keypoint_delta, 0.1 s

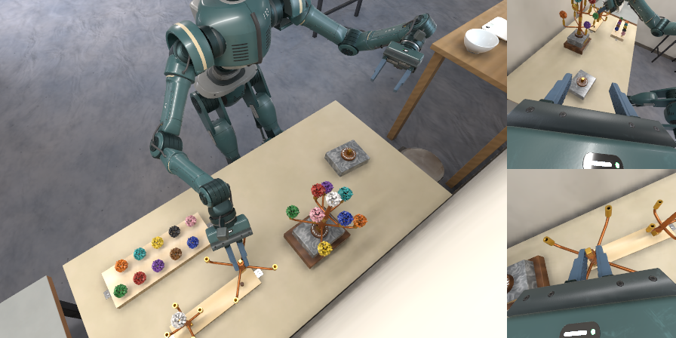R -56 804 206, 29 69 -66, -92 -1 -40, 17. L 411 675 747, -56 49 -67, -77 -1 64, 70. Base. Camera 945, -2 85 53, 100 3 0

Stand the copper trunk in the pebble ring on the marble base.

R496475542501504507520504511 L500500500
